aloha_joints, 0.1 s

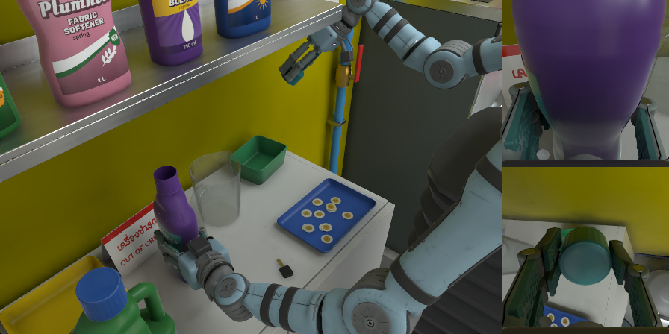R joints 53 -2 67 21 -85 3, 634 -110 260, 53 38 -76, 16 -92 -36, 48. L joints 12 26 55 -49 27 69, 551 367 95, 96 -19 -20, -19 -98 0, 58. Torso joints 489. Camera 25 665 725, 56 -55 -62, -72 -69 -4
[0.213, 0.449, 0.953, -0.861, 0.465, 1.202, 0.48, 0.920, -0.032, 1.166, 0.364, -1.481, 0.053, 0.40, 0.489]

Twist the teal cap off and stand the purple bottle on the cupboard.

[0.216, 0.447, 0.949, -0.873, 0.463, 1.206, 0.82, 0.920, -0.032, 1.165, 0.364, -1.480, 0.052, 0.32, 0.489]
